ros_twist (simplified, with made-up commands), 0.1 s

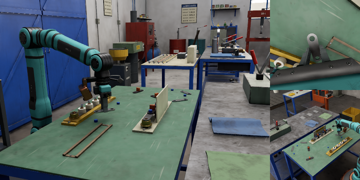R 574 -120 62, 1 0 -100, 71 -71 0, 31. Base. Camera 1164 -1110 429, -38 89 -24, 92 39 -2

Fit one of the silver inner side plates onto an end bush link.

twist: {linear: {x: -0.107, y: -0.020, z: 0.042}, angular: {x: 0.00, y: -0.01, z: 0.69}}
gripper: {position: 0.022}
cmd_vel: {linear: {x: 0.000, y: 0.000}, angular: {z: 0.00}}
